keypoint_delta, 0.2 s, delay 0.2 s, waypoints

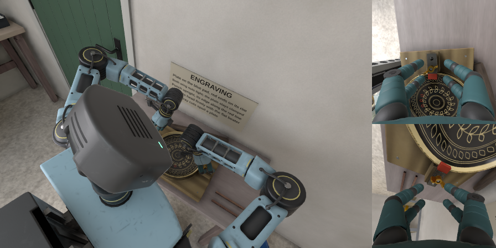R 192 722 352, 46 89 -1, 4 0 100, 37, tips 18 -27 131, 19 27 131, -19 26 131, -19 -26 131. L -47 725 517, -30 95 2, 56 15 82, 37, tips 19 26 131, 19 -26 131, -19 -26 131, -19 27 131. Base. Camera 855, 10 79 61, 99 -13 0

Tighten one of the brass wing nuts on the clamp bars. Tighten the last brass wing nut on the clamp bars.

R502499501497501503496501494t500500500i500500500m500500500r500500500 L522506506435474511488491500t500499500i500500500m500500500r500500500 B500500500
